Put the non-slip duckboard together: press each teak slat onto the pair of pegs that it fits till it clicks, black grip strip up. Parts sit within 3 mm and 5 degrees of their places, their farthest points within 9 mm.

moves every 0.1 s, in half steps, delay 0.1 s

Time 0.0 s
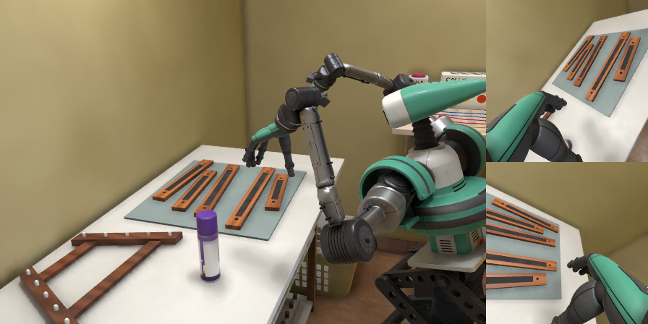C521 R553610626500600500430500571096t515488623i521606624m504606625r487607622l472604602e642591646 L518608511500600500570499429096t515512623i521394624m504394625r487393622l472396602e556632460

hold
R502492499 L502494499e505494496
R503478497e502484495 L503480497e505482496
R504458494501500502500e505468490 L504462494501500502500e502468495
R504446494e506456487 L507448495e494458500
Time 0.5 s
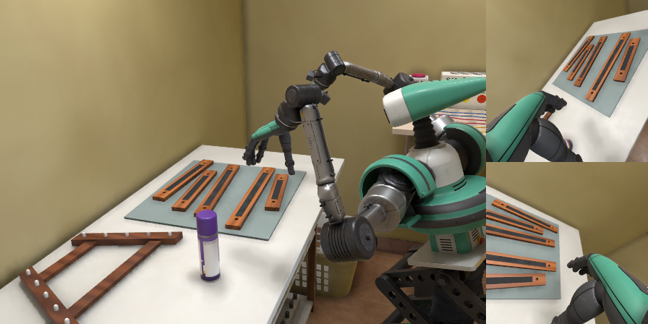C521 R553608626500600500430500571096t515488623i521606624m504606625r487607622l472604602e642590646 L518605511500600500570499429096t515512623i521394624m504394625r487393622l472396602e556631460

R505438496503500501500e507448485 L505440496503500501500e494448500
R502444499e509446484 L502442499e497446499
R501454502e510450486 L498452501e501450496
R499462503e509456488 L499460503e501456497
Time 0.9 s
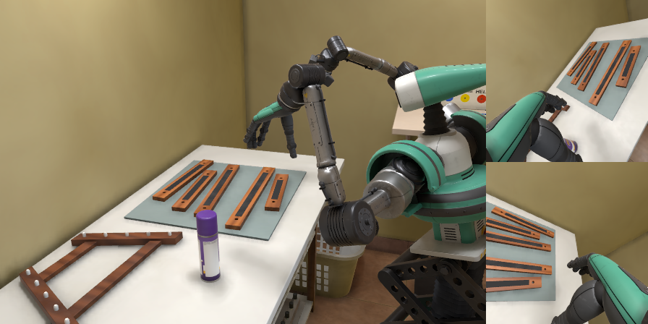C521 R554595625499600501430499571096t515488623i521606624m504606625r487607622l472604602e644580642 L519594510500600501570501429096t515512623i521394624m504394625r487393622l472396602e555621460

R499462503e507458489 L498462501e501458497
R499460503e507458489 L500458500498500501500e501456497
R500460500e507456489 L500458500e503454497
R498460501e506456487 L501456502e503452497
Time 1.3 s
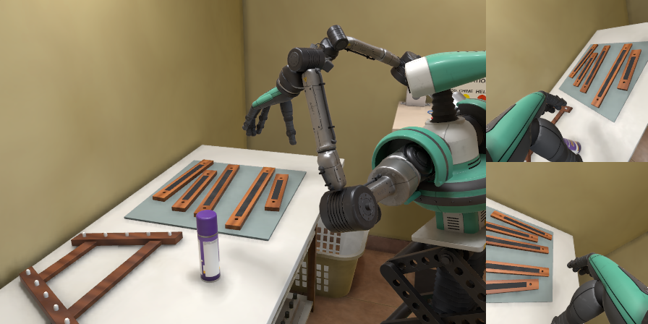C521 R554587625499600501430499571096t515488623i521606624m504606625r487607622l472604602e645571640 L519585511500600500570500429096t515512623i521394624m504394625r487393622l472396602e555612460

R497464503497500499500e504460488 L499462503e503458497
R497476503e504468492 L497474503499500498500e505466496
R497492503e504480499 L495488504e505480496
L497498503
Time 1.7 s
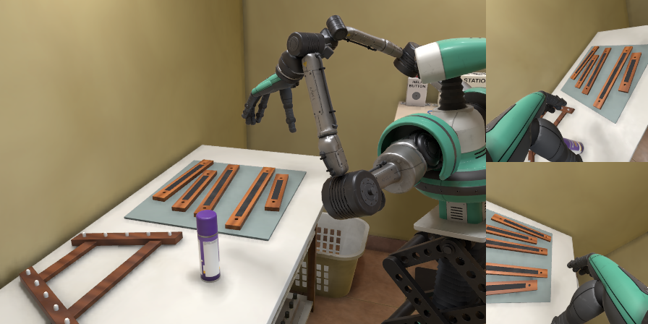C521 R553581625500600500430500571096t515488623i521606624m504606625r487607622l472604602e646563638 L519579511500600500570500429096t515512623i521394624m504394625r487393622l472396602e555603459

hold
hold
hold
hold
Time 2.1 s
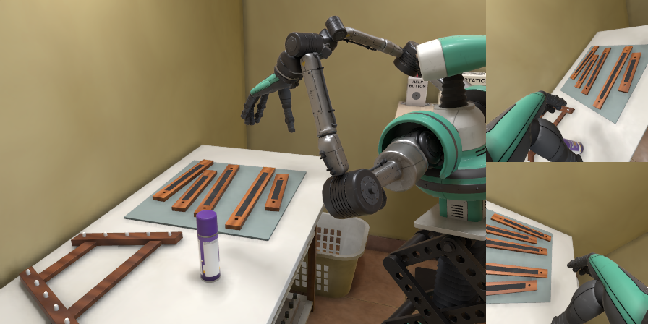C521 R553582626500600500430500571096t515488623i521606624m504606625r487607622l472604602e646562638 L518579512501600500570499429096t515512623i521394624m504394625r487393622l472396602e556603459

hold
L500500500500498500500
L499502503
L498504505499498498500
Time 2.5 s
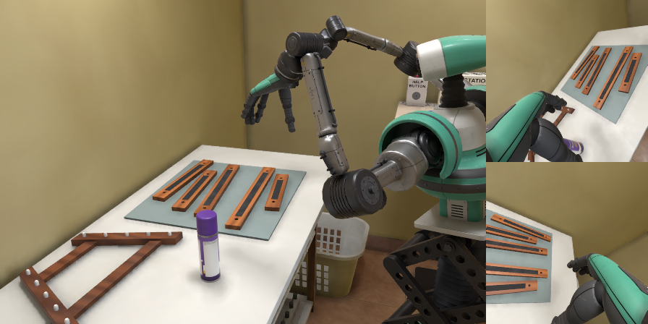C521 R553582626500600500430500571096t515488623i521606624m504606625r487607622l472604602e646562638 L518579512501600500571500429096t515512623i521394624m504394625r487393622l472396602e556603459

L496506508499496498500
L496508512501496497500
Re500498500 L495510515501494497500e494506506
L493514517501494496500e493506509
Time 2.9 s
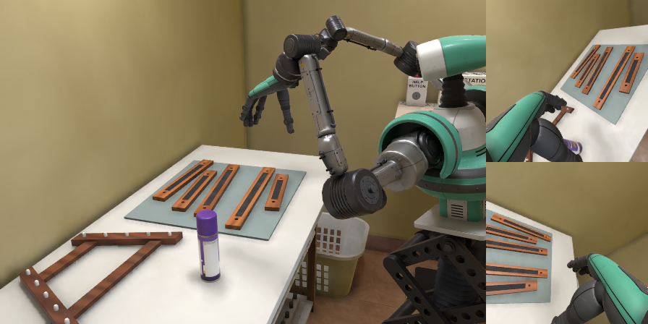C521 R553582626500600500430500571096t515488623i521606624m504606625r487607622l472604602e646562638 L517581513502600500572498431096t515512623i521394624m504394625r487393622l472396602e556603459

L494514519502494495500e493506509
L493518522502492493500e493506509
L492520524502490495500e493506509
L491520529501490496500e493506509
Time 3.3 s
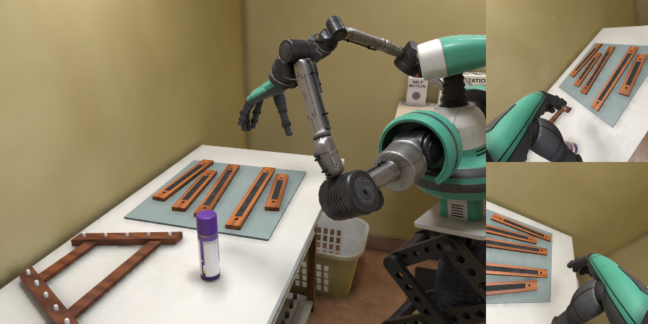C521 R553582626500600500430500571096t515488623i521606624m504606625r487607622l472604602e646562638 L516584518506600501576496435096t515512623i521394624m504394625r487393622l472396602e554604460

L492522531501492496500e493506509
L492524532500490494500e489508512
L492526537502490493500e489508512
L493526539501490496500e488506515
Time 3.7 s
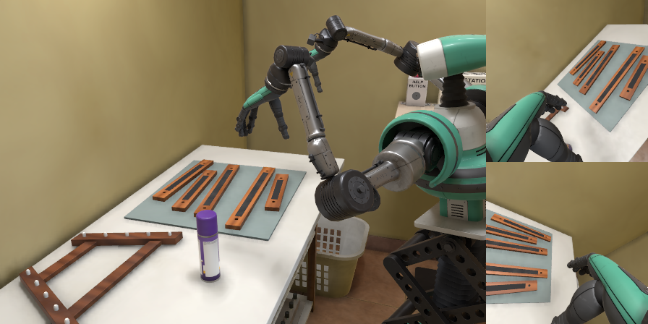C521 R553582626500600500430500571096t515488623i521606624m504606625r487607622l472604602e646562638 L514589523509600501579493439096t515512623i521394624m504394625r487393622l472396602e553605462

L493528541501490496500e491504512
L496528544501490496500e488504515
L497530546501490496500e488504515
L498530547501490496500e488504515
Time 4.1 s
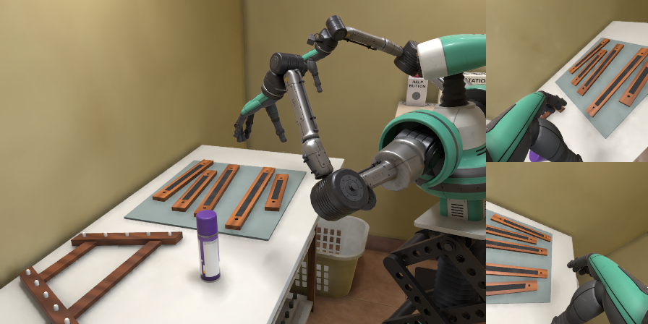C521 R553582626500600500430500571096t515488623i521606624m504606625r487607622l472604602e646562638 L513595533513599502583490446096t515512623i521394624m504394625r487393622l472396602e550606465

L500528547499488498500e487502517
L502528548499488498500e487500517
L504530547499490498500e486500520
L504528547500490500500e488494519
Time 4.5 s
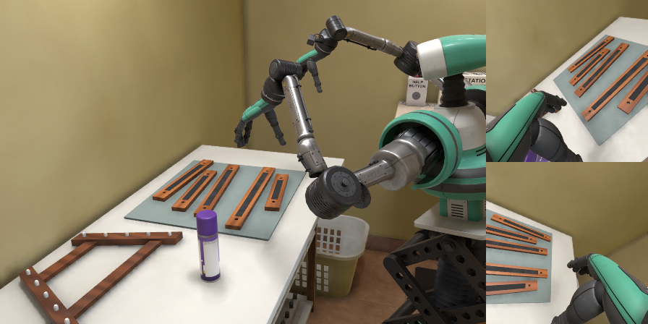C521 R553582626500600500430500571096t515488623i521606624m504606625r487607622l472604602e646562638 L513601543515599503587488452096t515512623i521394624m504394625r487393622l472396602e548606468

L504530547498490501500e487500517
L506528547498490501500e487496517
L507530544498492501500e488492519
L508528542499492503500e491486516
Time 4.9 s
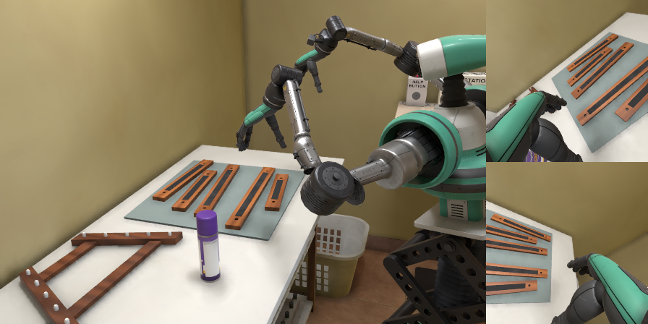C521 R553582626500600500430500571096t515488623i521606624m504606625r487607622l472604602e646562638 L514607552514599502590488459096t515512623i521394624m504394625r487393622l472396602e545605472

L509526537499490504500e493486511
L508526533499490504500e493486511
L507526531498492505500e492486513
L506524528498492505500e493486511
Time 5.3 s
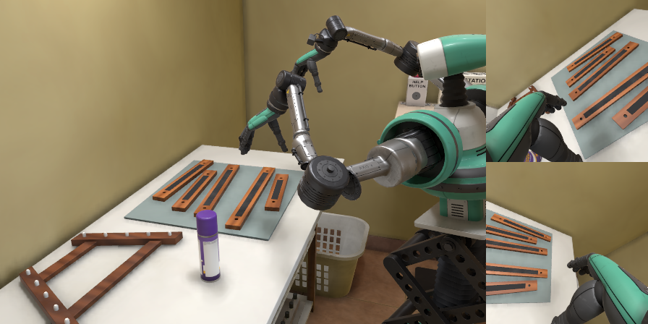C521 R553582626500600500430500571096t515488623i521606624m504606625r487607622l472604602e646562638 L515612559512599502593490464096t515512623i521394624m504394625r487393622l472396602e543603475

L507524525499492504500e496486506
L507524521499490504500e496486506
L506522517499490504500e496484508
L503520516498492505500e496486506
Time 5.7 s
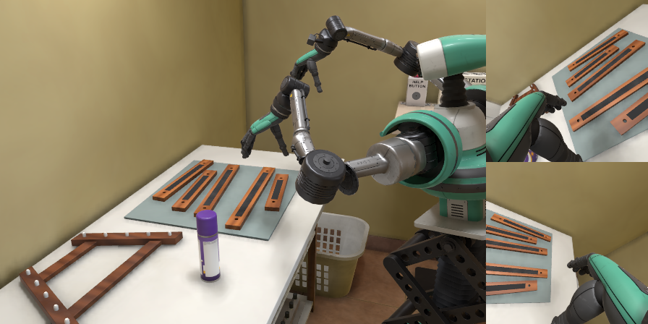C521 R553582626500600500430500571096t515488623i521606624m504606625r487607622l472604602e646562638 L517617564508600501595493471096t515512623i521394624m504394625r487393622l472396602e542600477

L503520514499494504500e498486505
L503520509499494504500e499488503
L502516506499494504500e499486504
R500498500 L502514506499494504500e499488503
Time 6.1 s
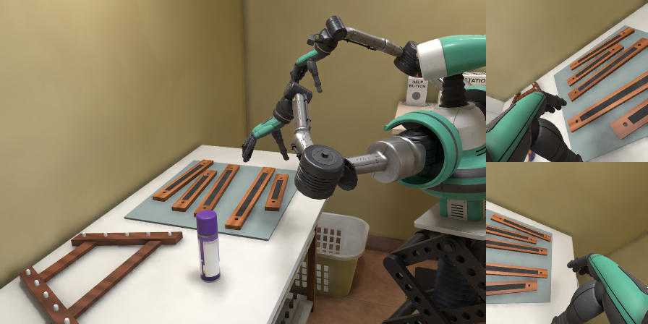C521 R553582626500600500430500571096t515488623i521606624m504606625r487607622l472604602e646562638 L517621567504600501597496475096t515512623i521394624m504394625r487393622l472396602e542598478

L501514504499494504500e499492503
L501512504499494504500e499494503
L499508503e499492503
L500508500499498503500e500492500
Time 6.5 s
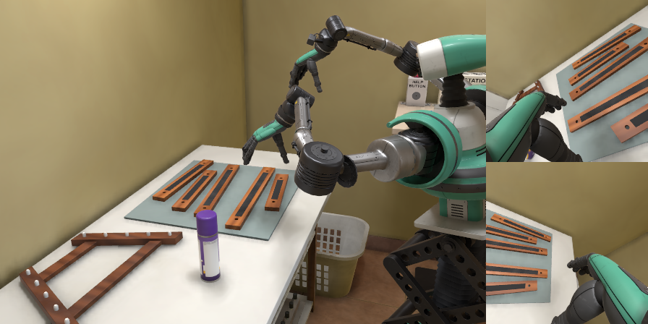C521 R553582626500600500430500571096t515488623i521606624m504606625r487607622l472604602e646562638 L517624568502600500598498479096t515512623i521394624m504394625r487393622l472396602e542596478

L500506500501498502500e501494502
L500504500501498502500
L500502500
hold
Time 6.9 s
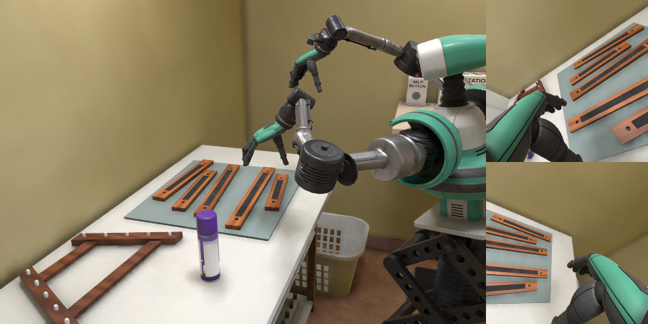C521 R553582626500600500430500571096t515488623i521606624m504606625r487607622l472604602e646562638 L516625568500600500598500480096t515512623i521394624m504394625r487393622l472396602e542594478

hold
B500501499
B503509494
B507521486
B512535476
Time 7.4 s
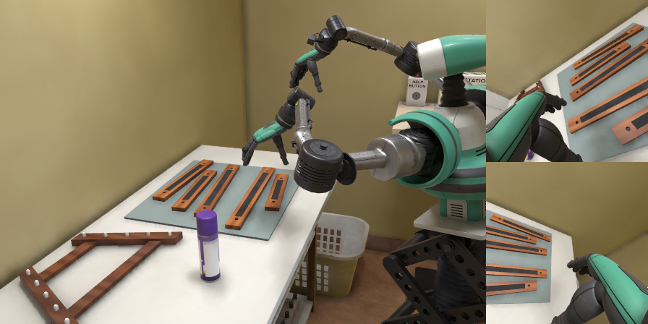C521 R553582626500600500430500571096t515488623i521606624m504606625r487607622l472604602e646562637 L516625568500600500598500480096t515512623i521394624m504394625r487393622l472396602e540594478

B516546468
B520555461
B522561458
B523563456
